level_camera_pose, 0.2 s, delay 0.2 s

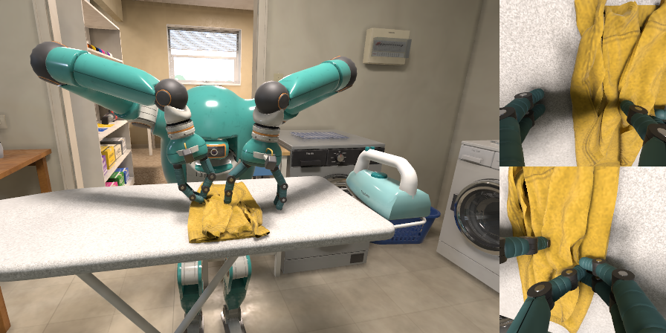R -112 251 622, 24 97 4, -92 24 -30, 0, tips 0 -4 145, 12 3 147, -12 2 147. L 15 256 611, -13 99 3, -98 -13 -16, 105, tips 0 61 146, 12 -61 147, -12 -60 146. Camera 1165, 1 28 96, 100 -2 0
R472563405524597504408524470000t500500500i500500500m500500500 L504564403487599503402487484105t500500500i500500500m500500500

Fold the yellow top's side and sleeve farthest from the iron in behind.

R470563406523597504408524470000t500527482i500477487m500476487
